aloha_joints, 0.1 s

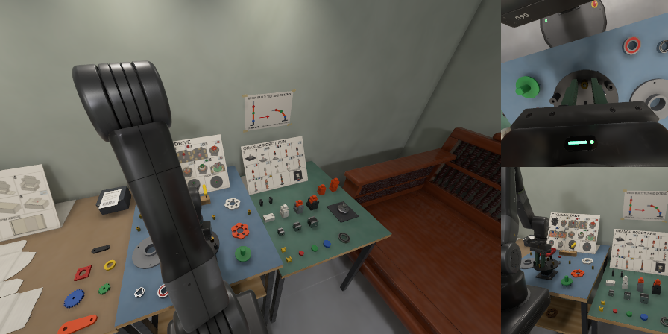R joints -14 32 119 8 40 18, 332 19 91, -20 4 -98, 18 98 0, 26. Torso joints 482. Base. Camera -86 -29 740, 77 -27 -58, -33 -94 0
[-0.237, 0.560, 2.073, 0.133, 0.703, 0.306, 0.23, 0.482, 0.000, 0.000, 0.000]

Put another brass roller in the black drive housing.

[-0.245, 0.514, 2.056, 0.126, 0.764, 0.324, 0.23, 0.482, 0.000, 0.000, 0.000]
